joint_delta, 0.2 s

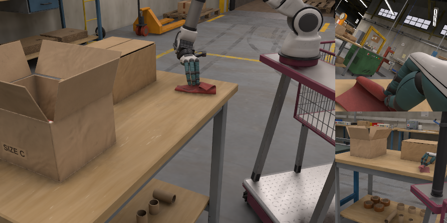R joints 22 51 4 113 -103 -77 23, 766 -37 840, 5 65 -76, 21 74 64, 0, tips 12 36 124, 19 47 124, 4 47 125, -12 47 122. Camera 1215 1148 1299, -24 -87 -42, -96 27 -1

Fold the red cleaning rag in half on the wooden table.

R490514495451439466543501t505517494i500490496m501495497
